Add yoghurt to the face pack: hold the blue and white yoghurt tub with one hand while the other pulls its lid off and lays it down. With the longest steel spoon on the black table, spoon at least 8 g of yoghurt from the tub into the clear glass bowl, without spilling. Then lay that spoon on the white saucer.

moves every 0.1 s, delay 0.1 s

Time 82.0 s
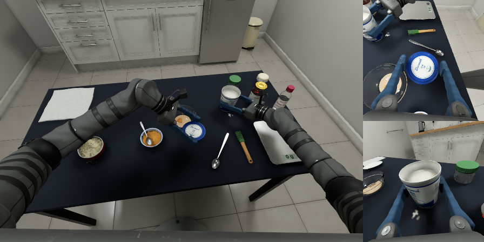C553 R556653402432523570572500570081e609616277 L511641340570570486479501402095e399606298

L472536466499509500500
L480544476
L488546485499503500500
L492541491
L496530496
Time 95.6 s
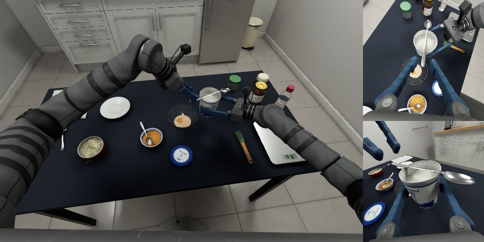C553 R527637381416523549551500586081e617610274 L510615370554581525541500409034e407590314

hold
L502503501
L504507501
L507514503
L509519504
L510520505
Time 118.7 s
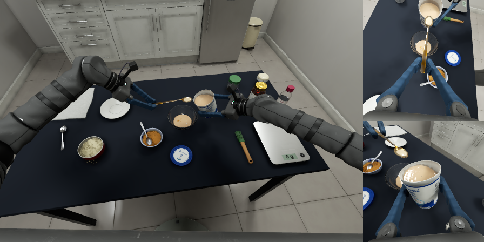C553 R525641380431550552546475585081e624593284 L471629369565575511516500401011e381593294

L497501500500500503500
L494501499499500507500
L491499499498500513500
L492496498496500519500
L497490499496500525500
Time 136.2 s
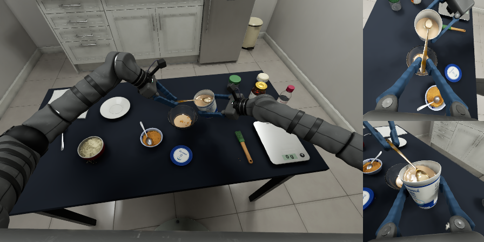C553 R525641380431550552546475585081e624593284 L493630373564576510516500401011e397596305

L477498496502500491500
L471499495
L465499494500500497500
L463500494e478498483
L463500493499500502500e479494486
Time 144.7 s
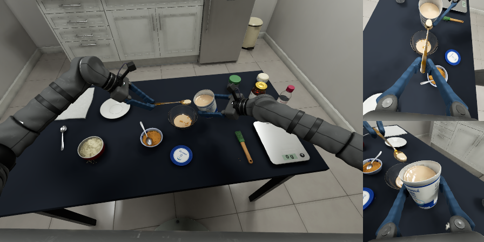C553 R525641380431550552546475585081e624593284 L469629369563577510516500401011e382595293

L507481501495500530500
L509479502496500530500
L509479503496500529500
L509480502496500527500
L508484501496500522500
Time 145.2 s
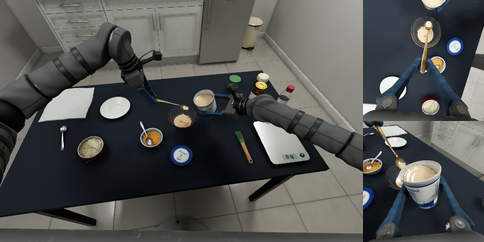C553 R525641380431550552546475585081e624593284 L472621369525597504516500401011e391576311

L506488501497500515500
L503493500499500508500
hold
L498499499501500497500e495508496
L496500499501500491500
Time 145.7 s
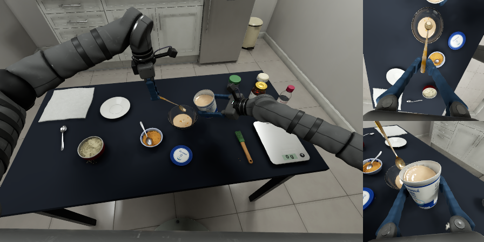C553 R525641380431550552546475585081e624593284 L474617370507600501516500401011e402564320

L491501498502500482500
L488502498504500474500
L488504498505500469500
L491505499505500469500
L495505500504499474500
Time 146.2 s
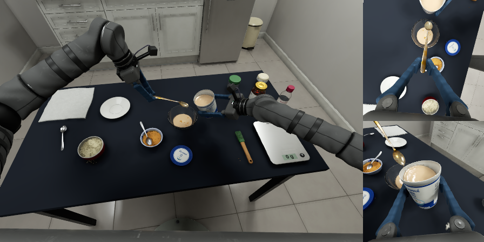C553 R525641380431550552546475585081e624593284 L470619369542591506516500401011e386580306

L498504500504499481500
L500503500502499489500
hold
hold
hold
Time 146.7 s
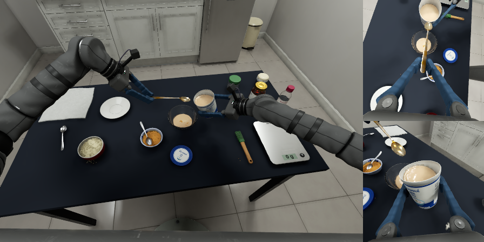C553 R525641380431550552546475585081e624593284 L469620369557582509516500401011e382587299

hold
hold
hold
hold
hold
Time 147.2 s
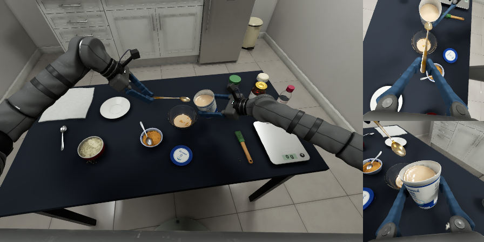C553 R525641380431550552546475585081e624593284 L469620369557582509517500401011e382587299

hold
hold
hold
hold
hold
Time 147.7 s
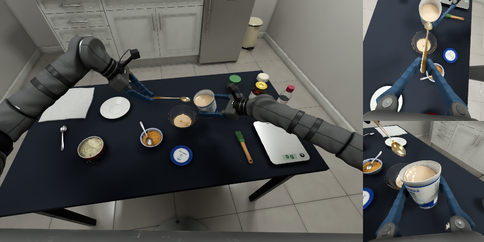C553 R525641380431550552546475585081e624593284 L469620369557582509516500401011e382587299

hold
hold
hold
hold
hold
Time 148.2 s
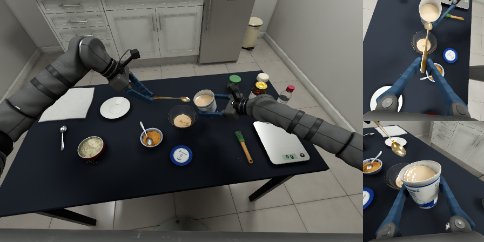C553 R525641380431550552546475585081e624593284 L469620369557582509516500401011e382587299

hold
hold
hold
hold
hold
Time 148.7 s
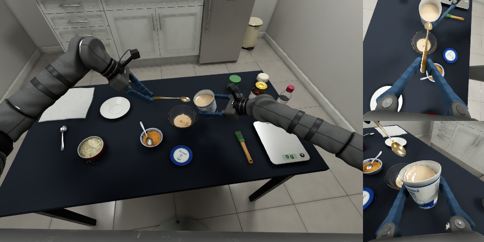C553 R525641380431550552546475585081e624593284 L469620369557582509516500401011e382587299

hold
hold
hold
hold
hold
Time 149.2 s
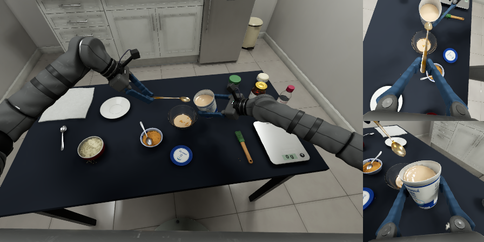C553 R525641380431550552546475585081e624593284 L469620369557582509516500401011e382587299

L505500501
L513501502500500499500
L525503504
L535504505501500498500
L541506506e528511515
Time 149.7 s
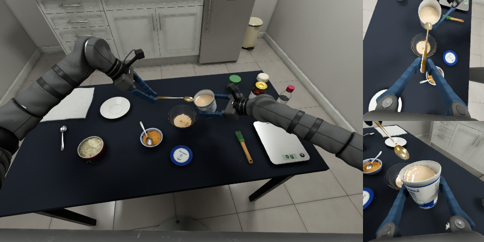C553 R525641380431550552546475585081e624593284 L474620370557582509516499401011e385588301

L541507507e530511515
L536509506500500501500
L530510505500500502500
L522511503500500502500
L516512502
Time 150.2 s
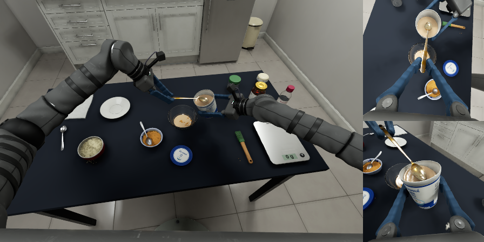C553 R525641380431550552546475585081e624593284 L490624372557582509516500401011e396591307

L509511502500500501500
L506508501
L503505500501500499500
L501503500501500498500
L499503500501500495500
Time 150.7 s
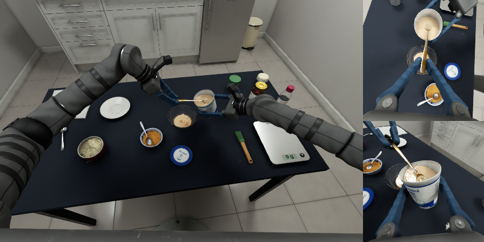C553 R525641380431550552546475585081e624593284 L494628373556582509516500401011e400592309

L499503500501500493500
L498505500501500491500
L498504499502500489500
L498504499502500488500
L496502499502500488500
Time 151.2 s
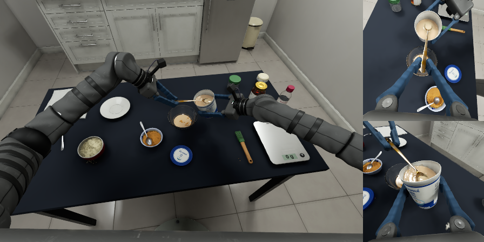C553 R525641380431550552546475585081e624593284 L493629373565575511516500401011e398597304

L490500499502500488500
L483499498502500489500
L475499496501500492500
L470499494501500495500e481505481
L466499494e480500482
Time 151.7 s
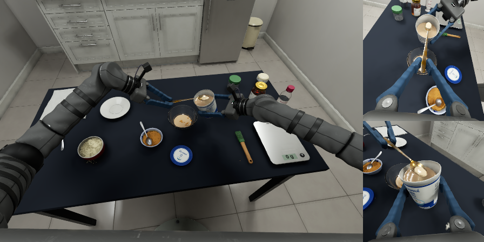C553 R525641380431550552546475585081e624593284 L487630372576564512516500401011e393603296

L464499493500500500500
L464500494499500503500
L466501494498500507500
L473500495497500514500
L481497497497500520500
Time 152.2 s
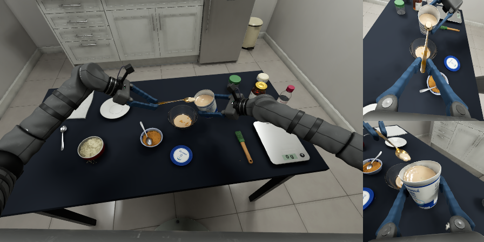C553 R525641380431550552546475585081e624593284 L472630369574567512516500401011e384601290

L493490499496500525500
L501485500495500528500
L507481501495500529500
L509480502495500530500
L510480502495500529500
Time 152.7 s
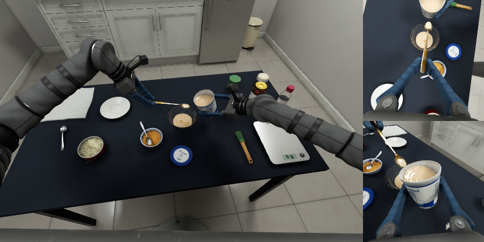C553 R525641380431550552546475585081e624593284 L470625369544590507516500401011e385586302

L509480502495500527500
L507483502497500521500
L505488501498500515500
L503494500499500508500
L501497500
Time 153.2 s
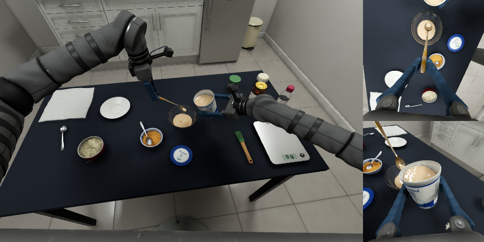C553 R525641380431550552546475585081e624593284 L474618370511599502516500401011e400567319

L498499500500500497500e496507496
L495500499501500491500
L491501498503500482500
L489502498504500474500
L489503498505500469500
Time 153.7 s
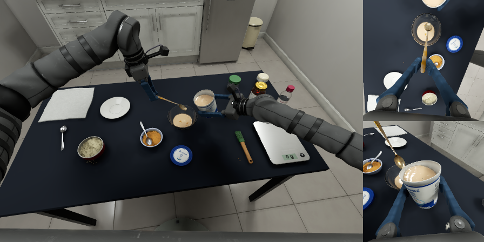C553 R525641380431550552546475585081e624593284 L472618369523597504516500401011e396571316

L491505499505500469500
L495505500505500474500
L498505500504500481500
L500503500502500489500
hold
